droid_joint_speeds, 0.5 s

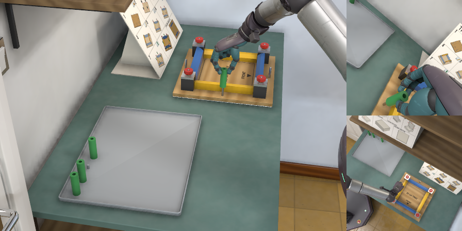R joints 37 56 -35 75 79 58 -100, 479 -456 921, 2 0 -100, 100 -2 2, 13, tips 15 33 124, 23 62 125, 5 61 124, -10 43 56, -22 42 51. Torso joints 698. Base. Camera 401 1027 1755, 14 -81 -57, -99 -17 0

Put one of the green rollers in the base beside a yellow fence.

[0.04, 0.09, 0.07, 0.00, 0.07, -0.07, -0.10, 0.99, 0.000, 0.000, 0.000, 0.000, 0.000, 0.000, 0.000, 0.000, 0.000, 0.000, 0.000, 0.000, 0.000, 0.000, 0.000, 0.000, 0.000, 0.000, 0.000]
